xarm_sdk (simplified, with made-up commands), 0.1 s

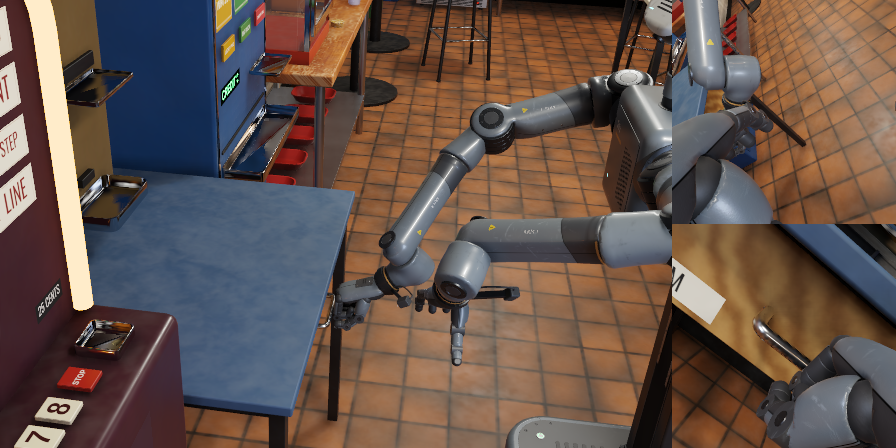R 649 21 628, 21 1 -98, 98 0 21, 0, tips 37 63 102, 25 43 64, 6 40 65, -13 37 59. L 435 305 832, 0 6 -100, -21 98 6, 96, tips 17 36 107, 32 -130 106, 6 -131 108, -21 -131 104. Base. Camera 501 1498 1705, 10 -87 -48, -99 -14 3
right.set_servo_cartesian([649.3, 21.3, 627.6, 167.9, -0.6, 90.3])
right.set_gripper_position(0)
right.move_thumb(37.4, 63.5, 102.0)
right.move_index(24.8, 43.3, 64.4)
right.move_middle(5.6, 39.8, 64.7)
right.move_ring(-13.0, 37.3, 59.0)
left.set_servo_cartesian([435.3, 305.2, 831.6, 176.4, 0.7, -168.1])
left.set_gripper_position(850)
left.move_thumb(16.6, 36.1, 107.2)
left.move_index(31.8, -130.1, 106.1)
left.move_middle(5.6, -131.0, 107.7)
left.move_ring(-20.5, -130.7, 103.6)
base.move(0.0, 0.0, 0.0)

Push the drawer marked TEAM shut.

right.set_servo_cartesian([655.1, 21.0, 630.3, 168.4, -0.2, 90.6])
right.move_thumb(37.4, 64.9, 101.4)
right.move_index(24.7, 42.5, 64.3)
right.move_middle(5.6, 42.9, 66.9)
right.move_ring(-12.8, 37.2, 59.5)
left.set_servo_cartesian([436.1, 305.5, 831.0, 176.4, 0.7, -168.1])
left.move_thumb(16.6, 36.9, 106.4)
left.move_index(31.5, -130.2, 106.0)
left.move_middle(5.6, -131.2, 107.8)
left.move_ring(-20.8, -130.6, 103.4)
